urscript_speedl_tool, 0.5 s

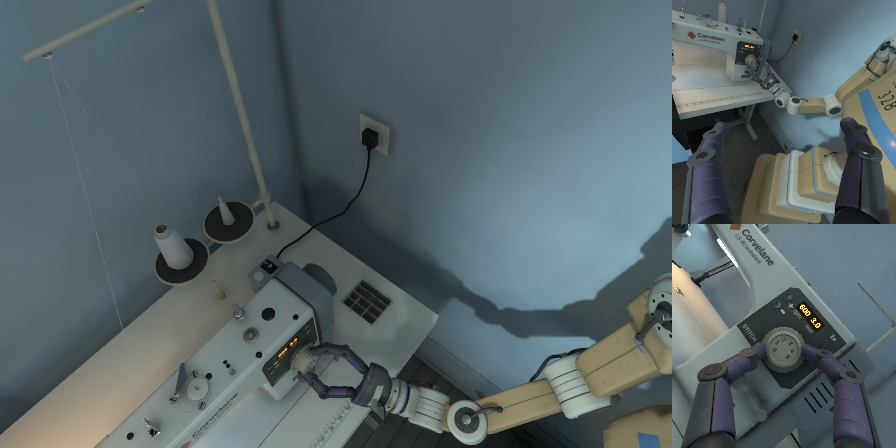R -73 777 245, -91 -32 28, 41 -77 48, 37, tips 0 -28 146, 0 26 146. L 105 576 -219, -1 41 91, 88 -44 20, 126, tips 0 75 146, 0 -74 147. Camera 920, -3 81 58, 100 4 0

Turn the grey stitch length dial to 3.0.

speedl(in_tool([-0.014, 0.124, -0.065, 0.07, 0.56, 0.57]), a=5) # right
rq_move(42) # right
set_thumb([0.000, -0.068, -0.001]) # right
set_index([0.000, 0.063, 0.000]) # right
speedl(in_tool([-0.001, 0.001, -0.001, 0.00, 0.00, 0.00]), a=5) # left
rq_move(0) # left
set_thumb([0.000, 0.000, 0.000]) # left
set_index([0.000, 0.000, 0.000]) # left
